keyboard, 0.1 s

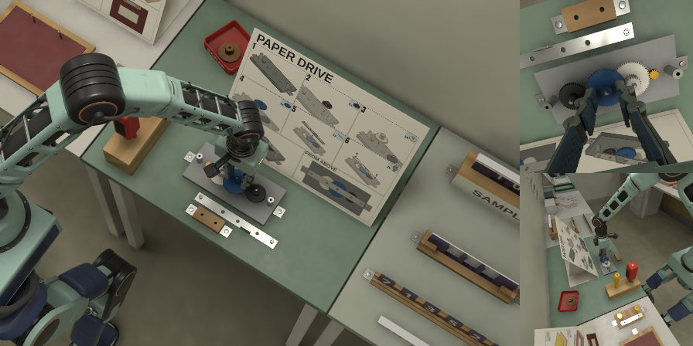R 47 1689 659, -1 100 0, -84 -1 54, 29. Base. Camera 1746, 5 93 37, 100 -6 0

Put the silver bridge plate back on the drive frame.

> r5
